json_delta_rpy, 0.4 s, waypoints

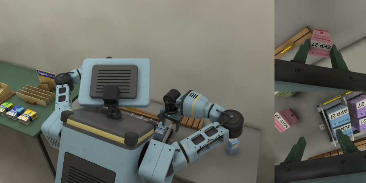R 405 -170 138, 0 0 -100, 16 99 0, 72. L 589 306 132, 0 0 -100, 73 69 0, 46. Base. Camera -495 -457 1104, 70 38 -61, 44 -90 -5

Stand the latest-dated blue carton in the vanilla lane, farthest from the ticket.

{"right": {"position": {"x": 26.4, "y": -90.0, "z": 0.2}, "rotation": {"roll": 0.1, "pitch": -0.3, "yaw": -36.6}}, "left": {"position": {"x": -53.5, "y": -100.7, "z": 32.1}, "rotation": {"roll": -0.3, "pitch": 0.3, "yaw": 24.3}, "grip": 0.39}, "base": {"forward": 0.0, "left": -0.1, "turn_left": 0.0}}
